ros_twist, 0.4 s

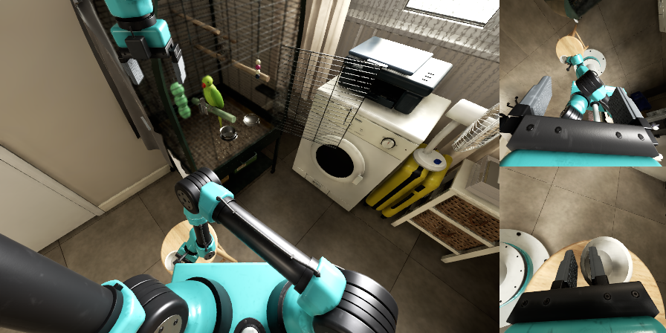R 195 326 494, -55 55 -63, 44 83 34, 22. L 486 213 1256, 0 0 -100, 0 -100 0, 94. Camera 43 -1 1492, 59 0 -81, -1 -100 0

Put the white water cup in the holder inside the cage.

right_twist: {linear: {x: 0.000, y: 0.000, z: 0.000}, angular: {x: 0.00, y: 0.00, z: 0.00}}
right_gripper: {position: 0.000}
left_twist: {linear: {x: 0.000, y: 0.000, z: 0.000}, angular: {x: 0.00, y: 0.00, z: 0.00}}
left_gripper: {position: 0.094}
